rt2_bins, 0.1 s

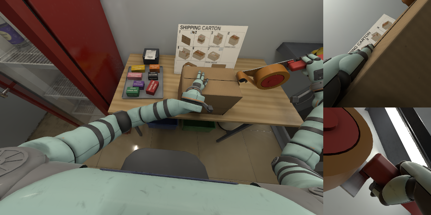R 540 -527 289, 98 -4 -19, 18 54 82, 0, tips 26 55 83, 17 36 91, 6 29 71. L 470 -137 144, 45 -13 -89, -86 22 -46, 25, tips 47 -87 62, 23 -121 81, 4 -129 85. Base. Camera 90 3 573, 51 5 -86, 9 -100 -1

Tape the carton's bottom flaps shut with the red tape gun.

0 128 134 142 113 126 128 255 128 128 128 128 128 128 128 128 128 128 128 128 128 128 128 182 128 128 128 128 128 128 128 128 128 128 128 128
